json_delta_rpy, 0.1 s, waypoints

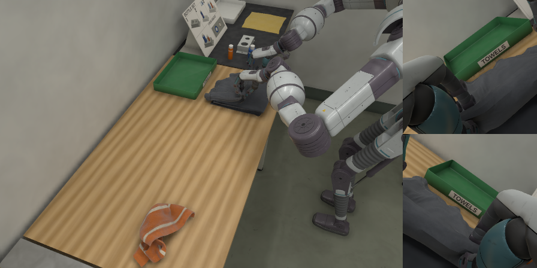R 655 6 104, 18 4 -98, 96 21 18, 2, tips 24 47 152, 24 71 154, 6 68 154. L 631 196 104, 18 -1 -98, -98 0 -18, 4, tips 20 -47 152, 32 -71 155, 5 -70 154. Base. Camera 167 1481 1136, 34 -63 -70, -88 -48 0

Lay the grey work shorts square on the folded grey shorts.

{"right": {"position": {"x": -14.1, "y": -1.8, "z": -8.3}, "rotation": {"roll": -0.3, "pitch": 0.5, "yaw": 0.0}, "grip": 0.00, "thumb": {"thumb_x": 1.3, "thumb_y": 31.4, "thumb_z": -14.1}, "index": {"index_x": 4.2, "index_y": -23.1, "index_z": -9.8}, "middle": {"middle_x": 0.5, "middle_y": -8.8, "middle_z": -4.8}}, "left": {"position": {"x": -14.2, "y": -2.0, "z": -7.6}, "rotation": {"roll": -0.2, "pitch": 0.3, "yaw": 0.0}, "grip": 0.00, "thumb": {"thumb_x": 5.4, "thumb_y": -30.8, "thumb_z": -13.3}, "index": {"index_x": -3.1, "index_y": 22.3, "index_z": -10.1}, "middle": {"middle_x": 1.0, "middle_y": 10.1, "middle_z": -4.7}}, "base": {"forward": -0.2, "left": 0.3, "turn_left": 0.0}}
